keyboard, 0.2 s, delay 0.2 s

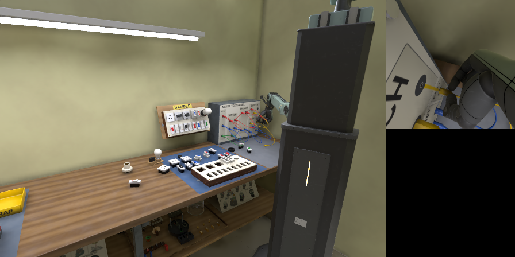R 556 424 1735, -62 77 15, 74 49 46, 1, tips 19 41 128, 24 68 133, 8 54 76, -13 52 68. Base. Camera 551, 0 26 96, 100 0 0

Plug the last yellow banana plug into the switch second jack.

> d24 r5 s34 i2 q8 l3 z9 thumb 0 2 0 middle 0 0 3 ring 0 -1 5
